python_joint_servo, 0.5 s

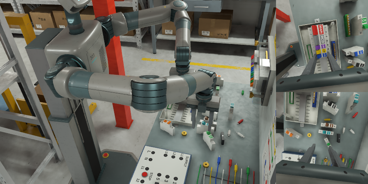R joints 106 25 -119 97 -77 66 -18, 616 -116 113, 0 1 -100, 99 -10 0, 58. L joints 92 36 -107 120 -97 76 169, 503 148 65, 0 0 -100, 100 -9 0, 44. Torso joints 772. Base. Camera 623 -989 977, -25 76 -61, 97 24 -9
right.servo_j([1.842, 0.429, -2.075, 1.696, -1.351, 1.157, -0.309])
right.gripper.move(0.058)
left.servo_j([1.613, 0.632, -1.868, 2.091, -1.685, 1.318, 2.945])
left.gripper.move(0.044)
torso.move(0.772)
base.move(0.000, 0.000, 0.000)

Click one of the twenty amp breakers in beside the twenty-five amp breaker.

right.servo_j([1.844, 0.429, -2.074, 1.696, -1.348, 1.159, -0.310])
left.servo_j([1.617, 0.634, -1.867, 2.100, -1.683, 1.321, 2.952])
left.gripper.move(0.031)
torso.move(0.769)
base.move(0.000, 0.000, -0.001)
